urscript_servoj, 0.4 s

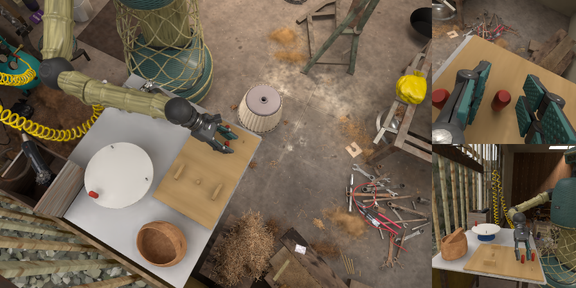R joints 66 9 106 86 65 51 -1, 804 329 50, 23 70 -68, 95 -31 0, 44. Torso joints 554. Base. Camera 1184 279 1054, -35 1 -94, 2 100 0
servoj([1.1594, 0.1643, 1.8427, 1.4961, 1.1386, 0.8955, -0.0133])
rq_move(155)
set_torso([0.554])
set_base([0.000, 0.000, 0.0000])

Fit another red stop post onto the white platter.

servoj([1.1589, 0.1629, 1.8414, 1.4947, 1.1348, 0.8930, -0.0100])
rq_move(235)
set_base([0.000, 0.000, 0.0003])
